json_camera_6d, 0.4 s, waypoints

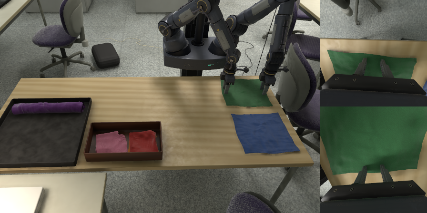R 386 -102 1478, -1 74 67, -2 67 -74, 40. L 609 -96 1475, -1 74 67, -2 67 -74, 40. Base. Camera 927, 1 -74 -67
{"right": {"position": [0.386, -0.102, 1.478], "rotation": [1.000, 0.025, -0.005, -0.020, 0.670, -0.742], "gripper": 0.040}, "left": {"position": [0.609, -0.096, 1.475], "rotation": [1.000, 0.025, -0.010, -0.024, 0.670, -0.742], "gripper": 0.040}, "base": [0.000, 0.000, 0.000]}

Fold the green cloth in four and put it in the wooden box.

{"right": {"position": [0.387, -0.098, 1.482], "rotation": [1.000, 0.024, -0.005, -0.020, 0.670, -0.742], "gripper": 0.040}, "left": {"position": [0.609, -0.092, 1.479], "rotation": [1.000, 0.024, -0.010, -0.024, 0.670, -0.742], "gripper": 0.040}, "base": [0.000, 0.000, 0.000]}
